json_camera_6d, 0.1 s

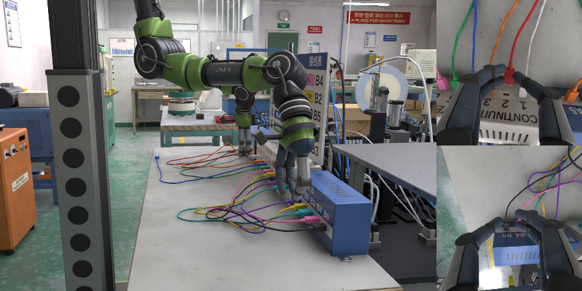R 148 91 747, -2 95 30, -24 -30 92, 19, tips 0 -19 145, 12 18 147, -12 17 147. L 87 21 1311, 0 99 15, -10 -15 98, 10, tips 0 14 144, 12 -13 147, -12 -13 146. Base. Camera 383, 0 -98 -22
{"right": {"position": [0.148, 0.091, 0.747], "rotation": [-0.970, 0.055, -0.236, -0.242, -0.296, 0.924], "gripper": 0.019, "thumb": [0.000, -0.019, 0.145], "index": [0.012, 0.018, 0.147], "middle": [-0.012, 0.017, 0.147]}, "left": {"position": [0.087, 0.021, 1.311], "rotation": [-0.995, 0.014, -0.096, -0.097, -0.151, 0.984], "gripper": 0.010, "thumb": [0.000, 0.014, 0.144], "index": [0.012, -0.013, 0.147], "middle": [-0.012, -0.013, 0.146]}, "base": [0.000, 0.000, 0.000]}

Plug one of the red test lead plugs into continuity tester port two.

{"right": {"position": [0.148, 0.091, 0.747], "rotation": [-0.970, 0.056, -0.236, -0.242, -0.296, 0.924], "gripper": 0.019, "thumb": [0.000, -0.018, 0.145], "index": [0.012, 0.018, 0.147], "middle": [-0.012, 0.017, 0.147]}, "left": {"position": [0.090, 0.026, 1.308], "rotation": [-0.995, 0.016, -0.098, -0.100, -0.146, 0.984], "gripper": 0.000, "thumb": [0.000, -0.014, 0.128], "index": [0.012, 0.011, 0.135], "middle": [-0.012, 0.010, 0.135]}, "base": [0.000, 0.000, 0.000]}
